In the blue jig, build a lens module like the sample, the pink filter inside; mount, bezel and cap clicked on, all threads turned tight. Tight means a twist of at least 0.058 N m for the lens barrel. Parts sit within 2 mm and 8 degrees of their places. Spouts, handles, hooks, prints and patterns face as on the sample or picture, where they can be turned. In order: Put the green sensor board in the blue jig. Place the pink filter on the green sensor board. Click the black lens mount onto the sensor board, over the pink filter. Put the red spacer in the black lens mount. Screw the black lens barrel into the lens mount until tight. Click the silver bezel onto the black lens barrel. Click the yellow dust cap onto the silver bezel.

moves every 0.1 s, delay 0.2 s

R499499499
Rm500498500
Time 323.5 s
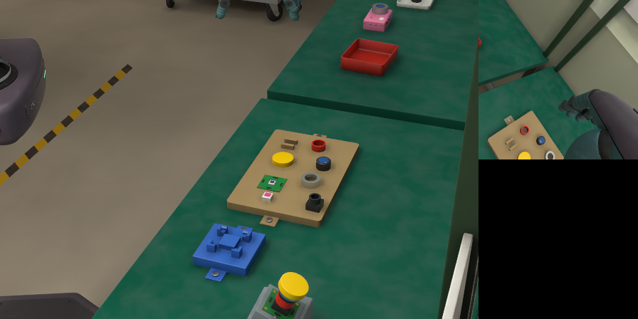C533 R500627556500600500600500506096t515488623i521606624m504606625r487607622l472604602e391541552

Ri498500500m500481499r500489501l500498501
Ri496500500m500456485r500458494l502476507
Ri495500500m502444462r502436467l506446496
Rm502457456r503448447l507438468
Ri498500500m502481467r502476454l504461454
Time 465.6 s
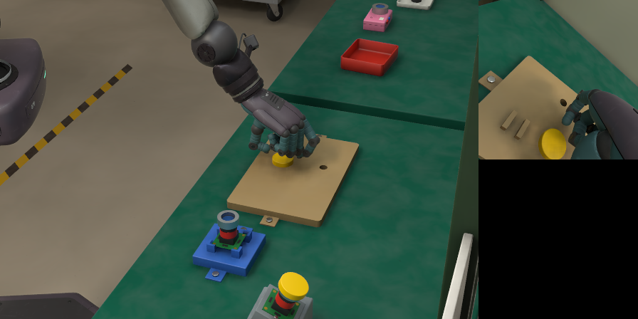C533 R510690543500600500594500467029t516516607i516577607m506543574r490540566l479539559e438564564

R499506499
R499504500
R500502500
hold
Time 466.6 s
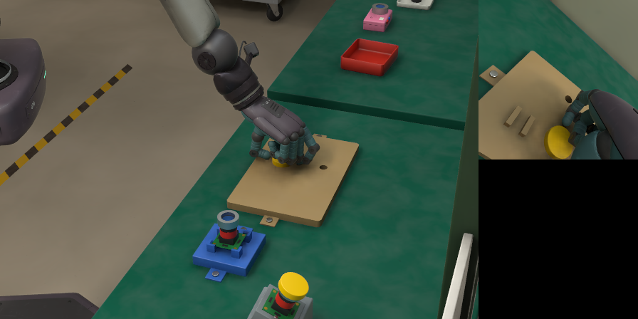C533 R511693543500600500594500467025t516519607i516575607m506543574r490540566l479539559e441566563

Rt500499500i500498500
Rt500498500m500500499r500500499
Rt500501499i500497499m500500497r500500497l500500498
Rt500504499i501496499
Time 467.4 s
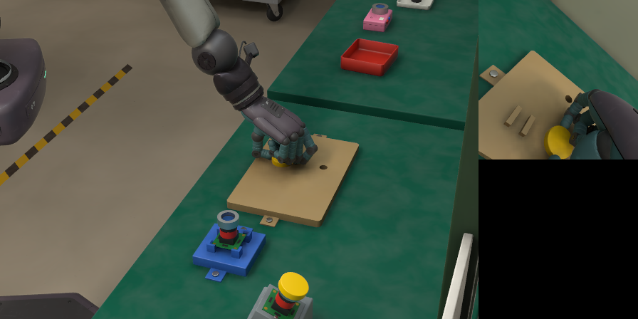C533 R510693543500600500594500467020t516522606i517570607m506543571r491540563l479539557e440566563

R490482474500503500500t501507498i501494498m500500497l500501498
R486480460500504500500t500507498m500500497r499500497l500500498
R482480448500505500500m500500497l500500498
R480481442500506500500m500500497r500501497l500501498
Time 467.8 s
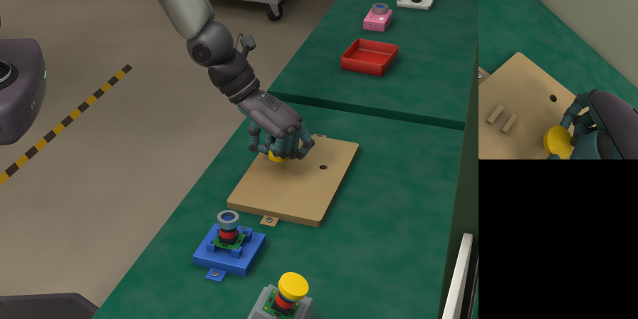C533 R508687537500600500594500465019t517523606i517570607m506543567r491540560l479540554e437562561

R479483440500507500500
R479484439500507500500
R479486439500507500500t501506498m500501499r499501499l500501499
R479487438500507500500
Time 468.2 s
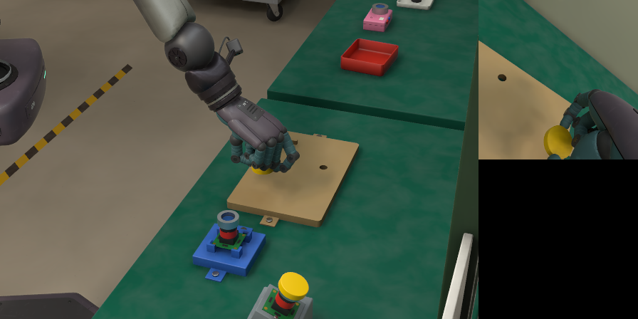C533 R501681517500600500591500458019t517523606i517570607m506543564r490541557l479541552e430557548

R480489441500507500500
R481492445500506500500m500501499r500502499
R484496456500505500500
R488501468500503500500
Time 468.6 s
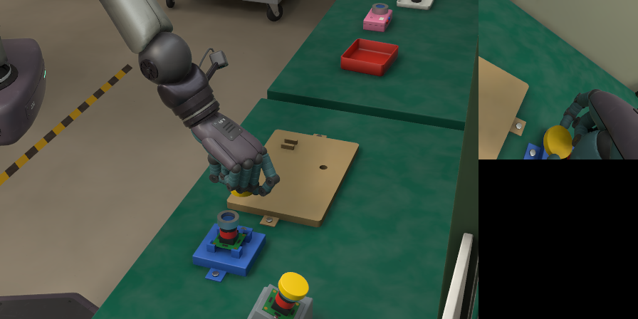C533 R492677495500600500587500450020t517523606i517570607m506544563r490542556l478542551e422554534

R493504481500502500500
R496503491
hold
hold
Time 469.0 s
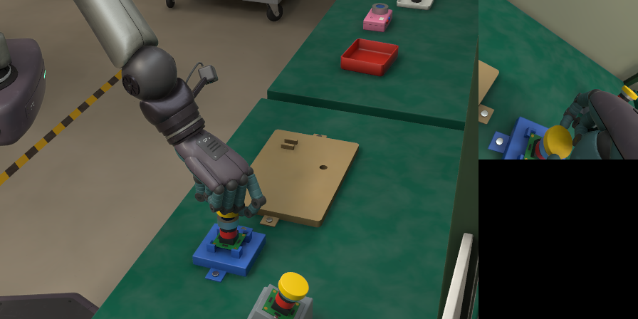C533 R488677484500600500585500447020t517523606i517570607m506545562r490543556l478542551e418555525

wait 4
R499499501
hold
hold
hold
R498501500
R498503499
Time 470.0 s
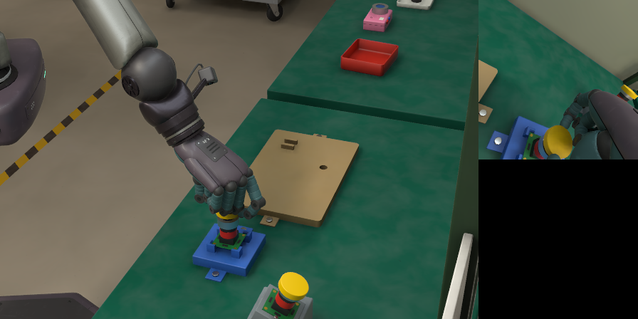C533 R488677484500600500584500446020t517523606i517570607m506545562r490543556l478542551e418555525

R498504499
R499505500
R499505500
R499505501
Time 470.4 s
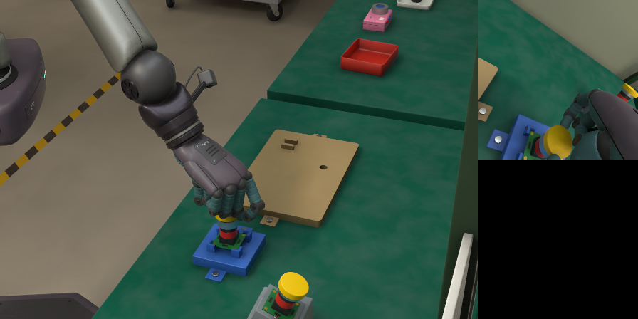C533 R488678484500600500584500446020t517523606i517570607m506545562r490543556l478542551e418556524

R499504500
hold
R499501500
hold
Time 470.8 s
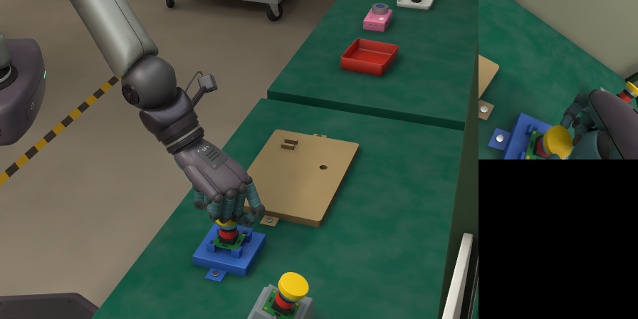C533 R488680484500600500584500447020t517523606i517570607m506545562r490543556l478542551e419556523

hold
Rt500503499i500497499
Rt500500501i500499500
Rt500498500i500502500
Rt499495500i500504500
Rt498494500i499506500m500499503r500499502l500499501
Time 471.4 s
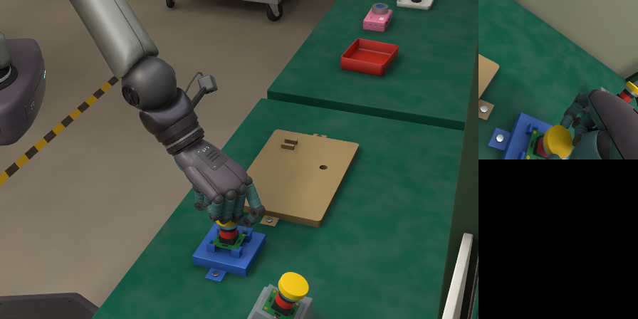C533 R488680484500600500584500446021t517522607i517571608m506545562r490543556l478542551e419557523

Rt499496500m500499506r500496504l500500503
Ri499502500m500500507r500499505l500499503
Rm500500506r500499503l501498506
Rm500500506r500500506
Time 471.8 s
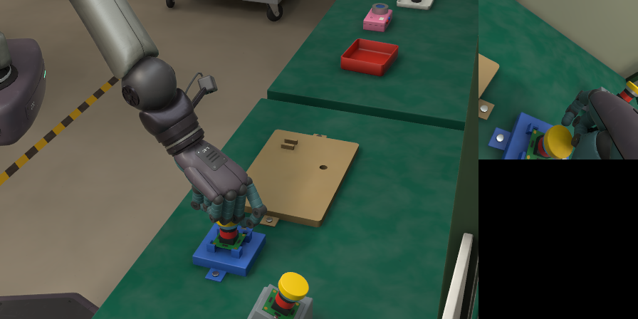C533 R488681484500600500584500446029t516517607i516577608m506544566r490541558l478542553e419557523

Rl500500503
R499497500r500499504l500500502
R499495500m500500501r500500502
R499492500
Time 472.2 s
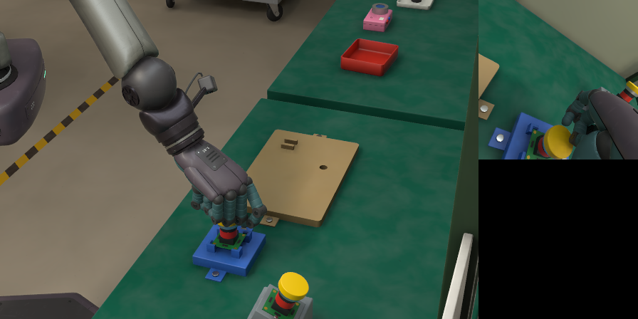C533 R488680484500600500584500446029t516517607i516577608m506544573r490540564l478540558e419557523

R499491501
R499492501l501499501
Rm500500501
hold
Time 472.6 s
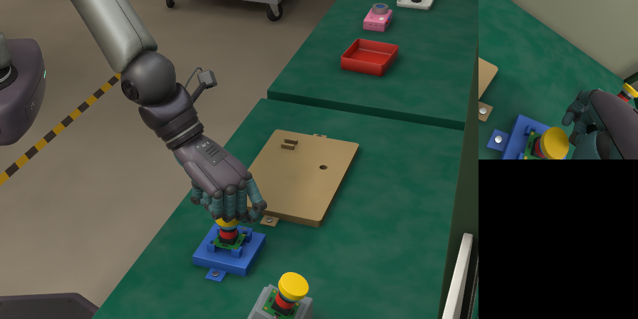C533 R488678484500600500584500446029t516517607i516577608m506544574r490540566l478540559e418556524

hold
Rt501505500i501494500
Rt501512500i501488500
Ri501488500
Rt501509500i501490500
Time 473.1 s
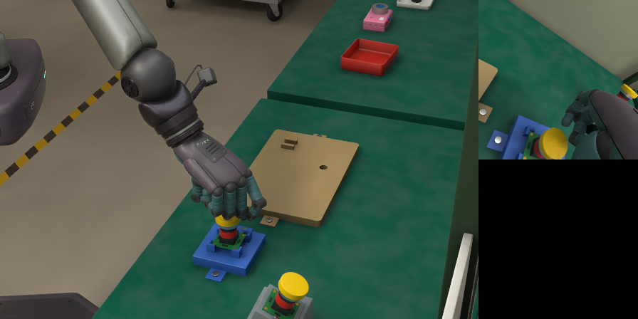C533 R488677484500600500584500446025t516519607i516574608m506544575r490540566l479539560e418555524

hold
hold
Rt500498499i501497499
R499500500t500505496i502489495m500500497r500500498l500501498
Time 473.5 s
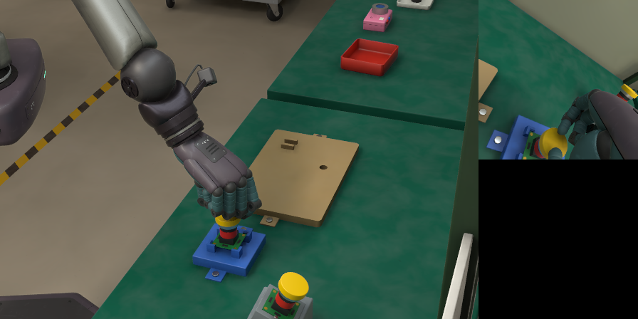C533 R488677484500600500584500446008t518530607i518562608m506544574r490540566l479539560e418555524

Rt500502500i500499500m500499500r500500501l500501500
Rt500503501r500500501
R499500500t500500501m500500502r500500501l500500501
R499501500t500500501
